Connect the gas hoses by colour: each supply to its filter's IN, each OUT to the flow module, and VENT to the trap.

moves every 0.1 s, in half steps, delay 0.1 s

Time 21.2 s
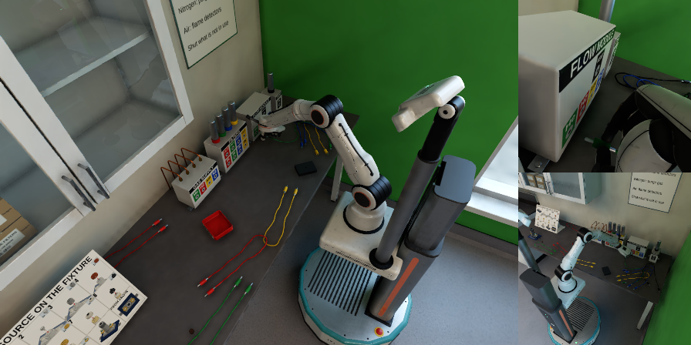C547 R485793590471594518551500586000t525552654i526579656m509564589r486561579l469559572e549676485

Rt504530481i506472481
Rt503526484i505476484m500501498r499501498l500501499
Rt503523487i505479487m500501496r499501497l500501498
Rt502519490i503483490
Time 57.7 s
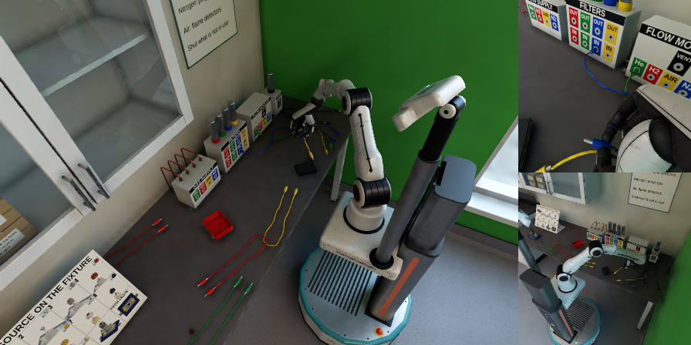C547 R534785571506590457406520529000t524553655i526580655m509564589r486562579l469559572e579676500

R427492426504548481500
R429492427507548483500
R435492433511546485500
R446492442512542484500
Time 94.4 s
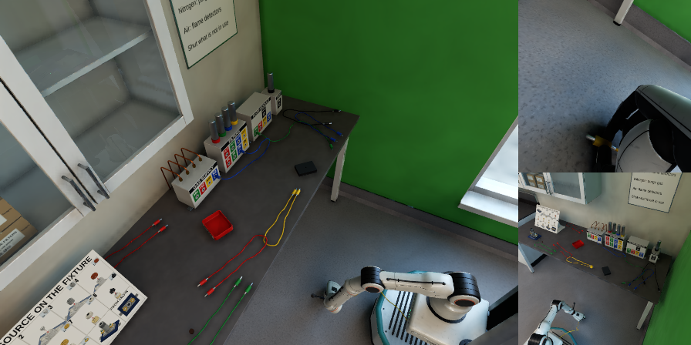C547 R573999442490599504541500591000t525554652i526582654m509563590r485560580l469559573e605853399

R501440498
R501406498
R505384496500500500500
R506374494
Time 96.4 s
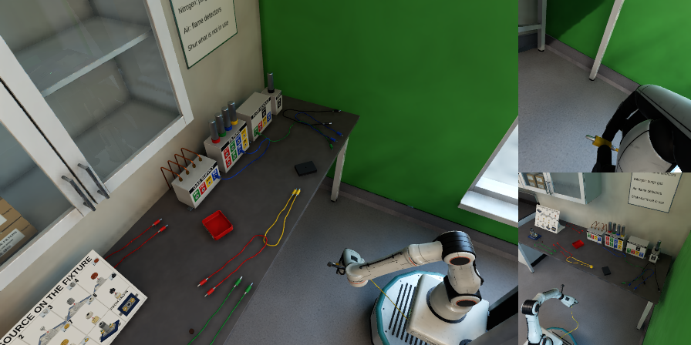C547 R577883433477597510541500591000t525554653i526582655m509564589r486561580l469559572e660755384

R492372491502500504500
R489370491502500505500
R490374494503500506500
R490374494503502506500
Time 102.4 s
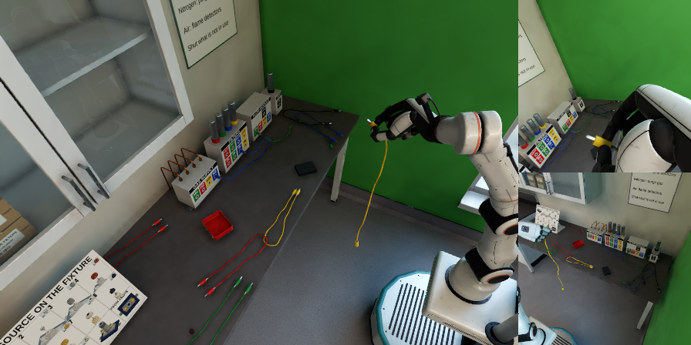C547 R571647424432566531542500591000t525554653i526582655m509564589r486561580l469559572e663695378

R502456501e503458499
R502458501e506456501
R503452502e500458500
R504452500e502456501
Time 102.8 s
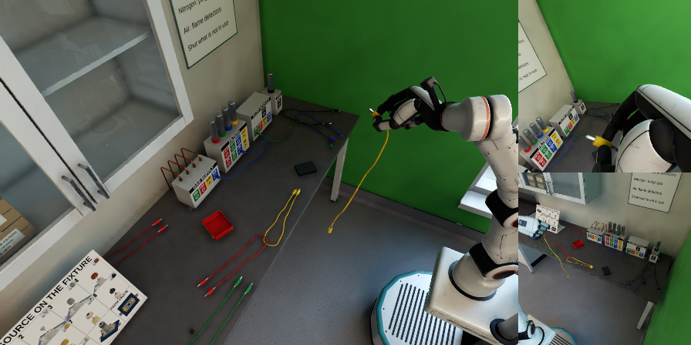C547 R571636424432566531542500591000t525554653i526582655m509564589r486561580l469559572e663682378

R502456501e504456500
R503454502e504456500
R502452501e497458501
R502454501e497458501
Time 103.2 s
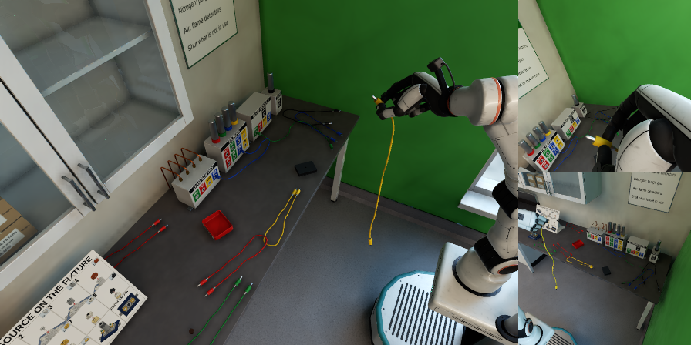C547 R571628424432566531542500591000t525554653i526582655m509564589r486561580l469559572e663675378

R502456501e502456501
R503456502e504456500
R503456502e504456500
R503458502e511454501
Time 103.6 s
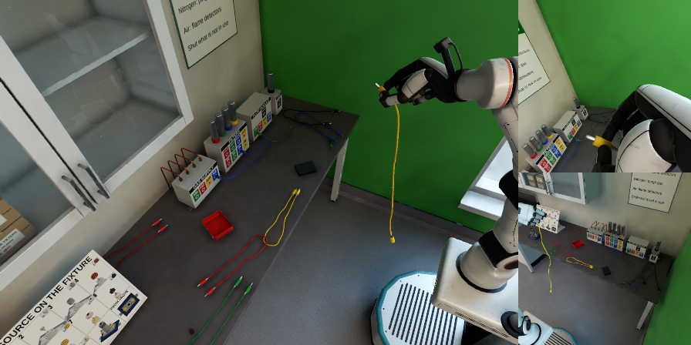C547 R571617424432566531542500591000t525554653i526582655m509564589r486561580l469559572e663663378

R503464502e522450501
R503470502e524456502
R504476500e513470501
R503484499e503484499
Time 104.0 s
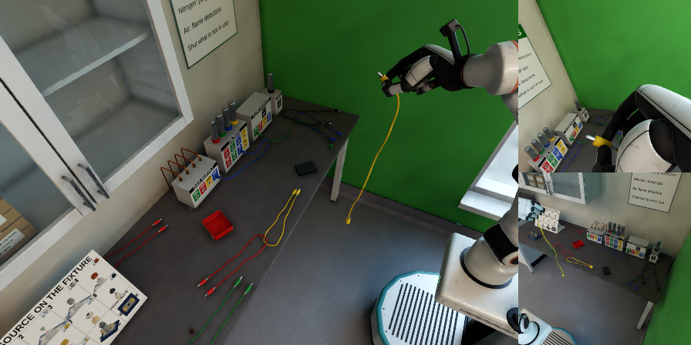C547 R571611424432566531542500591000t525554653i526582655m509564589r486561580l469559572e667655378

R502490501
hold
hold
hold
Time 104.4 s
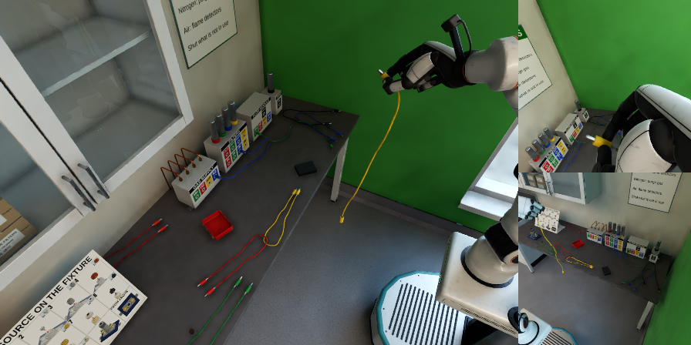C547 R571610424432566531542500591000t525554653i526582655m509564589r486561580l469559572e667653378

hold
hold
hold
hold
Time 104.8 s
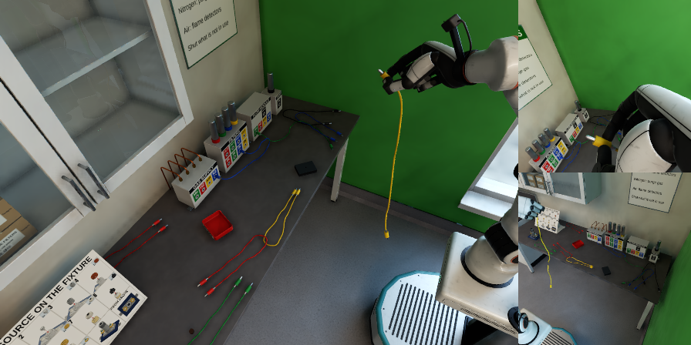C547 R571610424432566531542500591000t525554653i526582655m509564589r486561580l469559572e667653378

hold
hold
hold
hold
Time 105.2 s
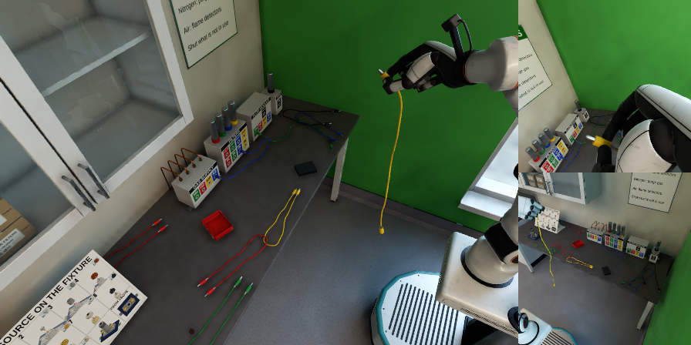C547 R571610424432566531542500591000t525554653i526582655m509564589r486561580l469559572e667653378

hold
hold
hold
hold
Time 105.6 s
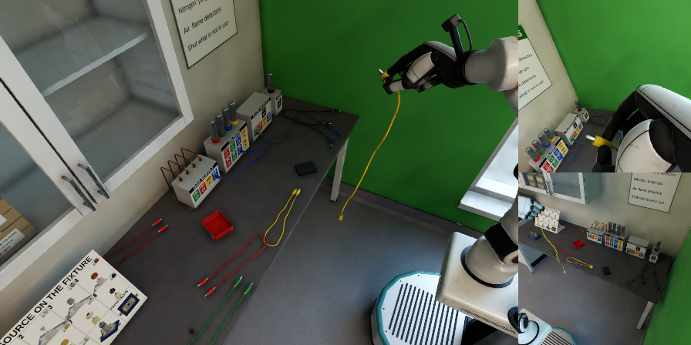C547 R571610424432566531542500591000t525554653i526582655m509564589r486561580l469559572e667653378

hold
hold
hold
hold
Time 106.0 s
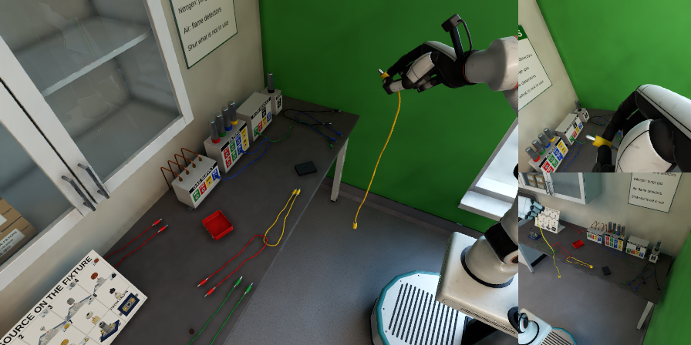C547 R571610424432566531542500591000t525554653i526582655m509564589r486561580l469559572e667653378

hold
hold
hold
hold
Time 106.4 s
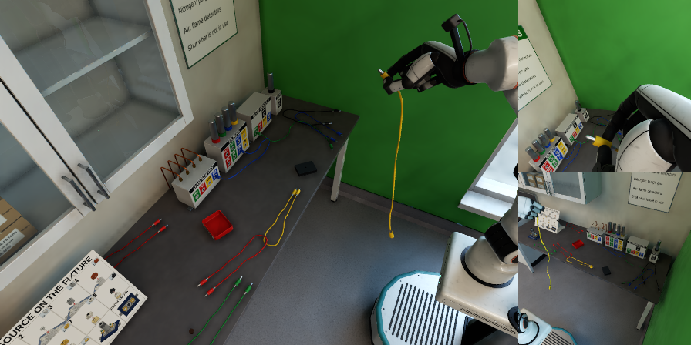C547 R571610424432566531542500591000t525554653i526582655m509564589r486561580l469559572e667653378

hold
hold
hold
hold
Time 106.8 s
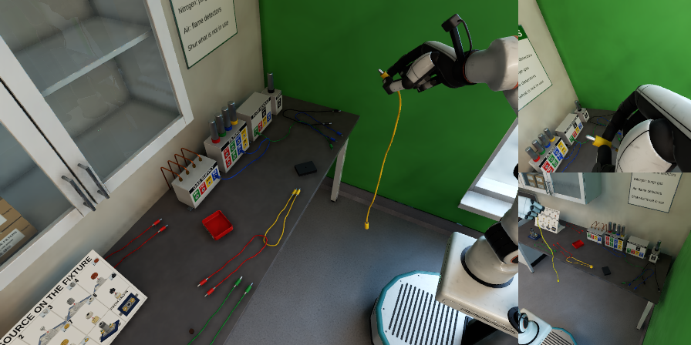C547 R571610424432566531542500591000t525554653i526582655m509564589r486561580l469559572e667653378

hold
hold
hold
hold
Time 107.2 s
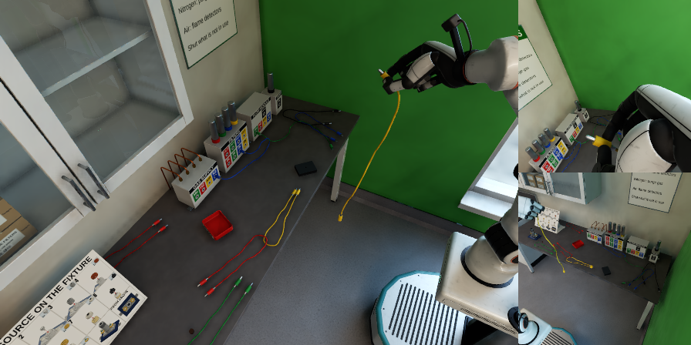C547 R571610424432566531542500591000t525554653i526582655m509564589r486561580l469559572e667653378

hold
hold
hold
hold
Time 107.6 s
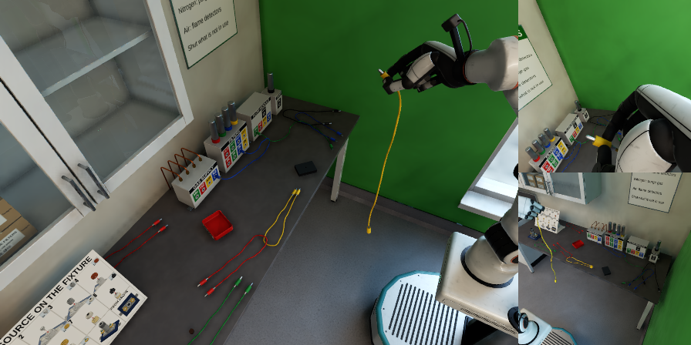C547 R571610424432566531542500591000t525554653i526582655m509564589r486561580l469559572e667653378

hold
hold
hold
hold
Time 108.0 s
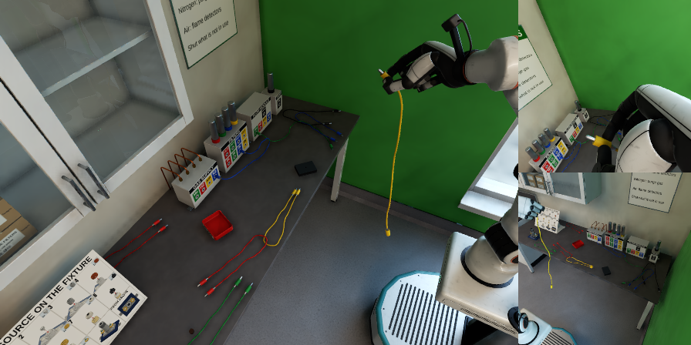C547 R571610424432566531542500591000t525554653i526582655m509564589r486561580l469559572e667653378

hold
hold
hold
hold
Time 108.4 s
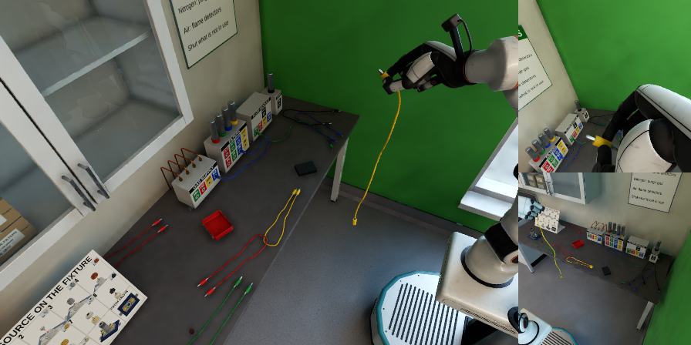C547 R571610424432566531542500591000t525554653i526582655m509564589r486561580l469559572e667653378

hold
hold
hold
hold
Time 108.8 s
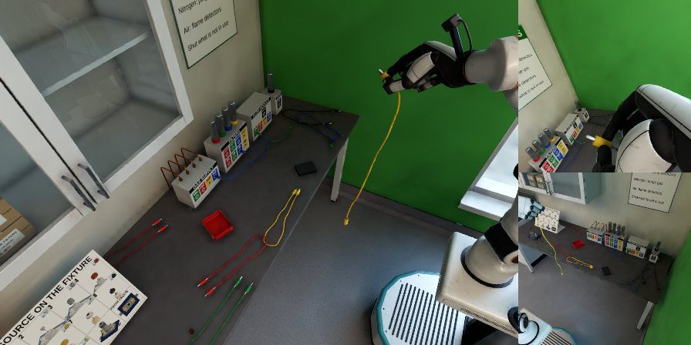C547 R571610424432566531542500591000t525554653i526582655m509564589r486561580l469559572e667653378

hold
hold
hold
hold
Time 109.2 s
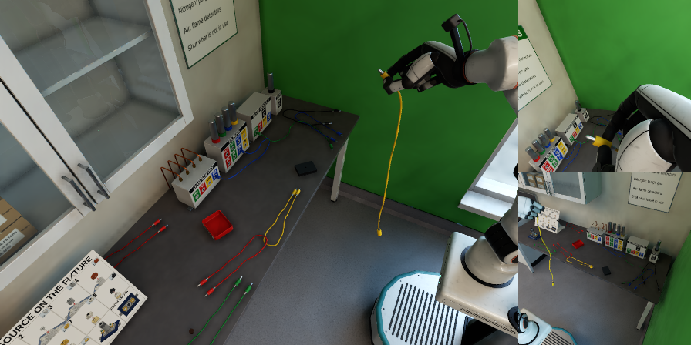C547 R571610424432566531542500591000t525554653i526582655m509564589r486561580l469559572e667653378

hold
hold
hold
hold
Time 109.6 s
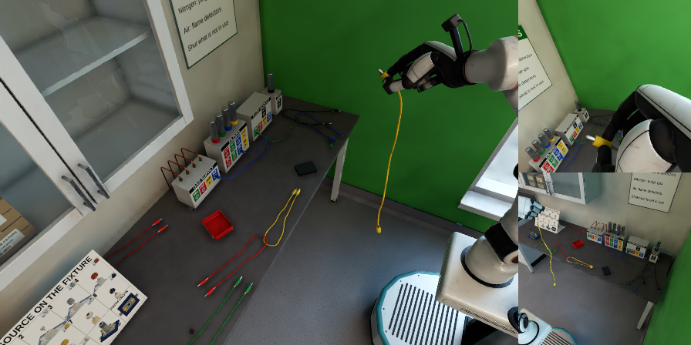C547 R571610424432566531542500591000t525554653i526582655m509564589r486561580l469559572e667653378

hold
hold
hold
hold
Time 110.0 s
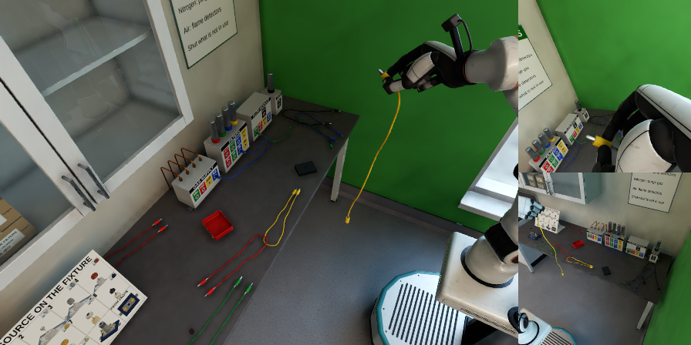C547 R571610424432566531542500591000t525554653i526582655m509564589r486561580l469559572e667653378

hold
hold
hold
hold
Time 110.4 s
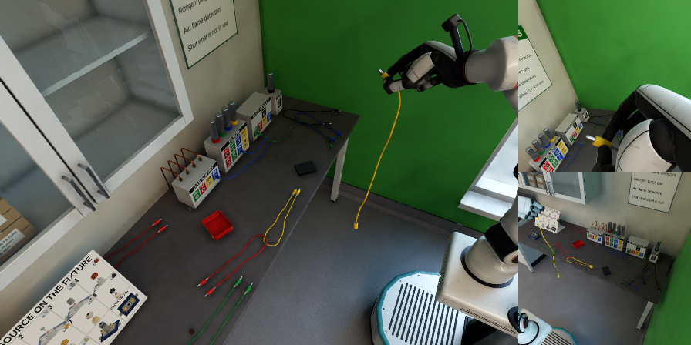C547 R571610424432566531542500591000t525554653i526582655m509564589r486561580l469559572e667653378

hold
Rt505528483i506472481
hold
hold
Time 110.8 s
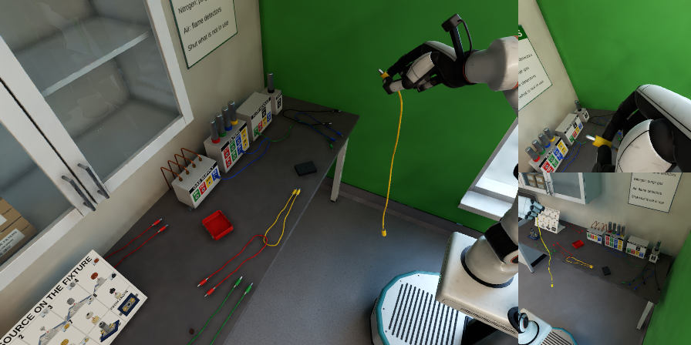C547 R571610424432566531542500591000t525554653i526582655m509564589r486561580l469559572e667653378

hold
hold
hold
hold
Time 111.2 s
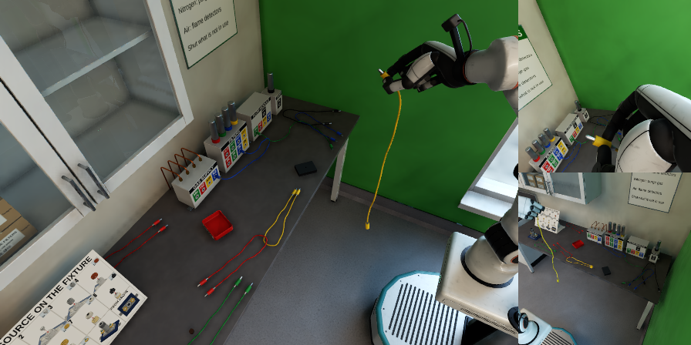C547 R571610424432566531542500591000t525554653i526582655m509564589r486561580l469559572e667653378

hold
hold
hold
hold
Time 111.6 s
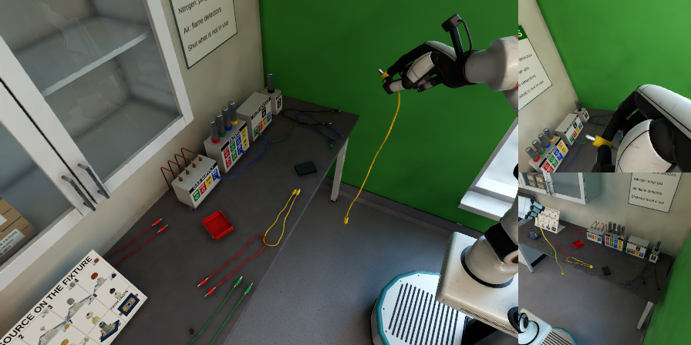C547 R571610424432566531542500591000t525554653i526582655m509564589r486561580l469559572e667653378

hold
hold
B504500500
B511500500
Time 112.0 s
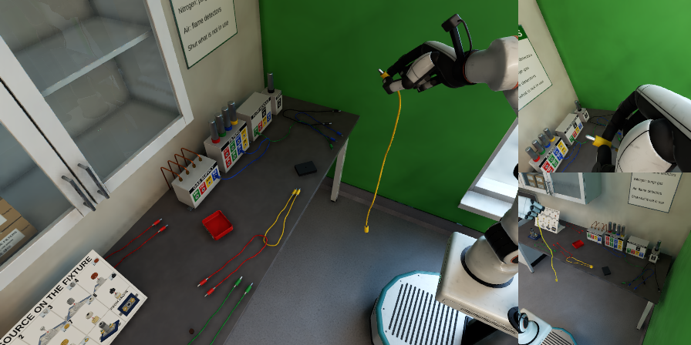C547 R571610424432566531542500591000t525554652i526582655m509564589r486561580l469559572e666653378

B520500500
B529501500
B538501500
B545501500
